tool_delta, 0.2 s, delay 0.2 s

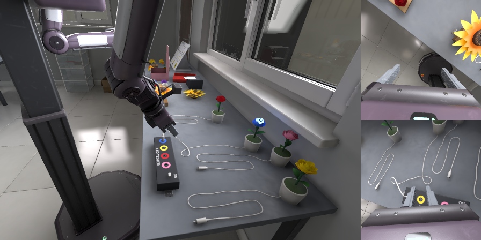R -11 331 497, 42 83 37, 46 15 -87, 26. L -278 289 1039, 0 100 0, 65 0 -76, 110. Base. Camera 456, 2 50 86, 100 -5 0

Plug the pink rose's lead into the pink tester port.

R529540510493469516500 L500500500500500500500 B500500500
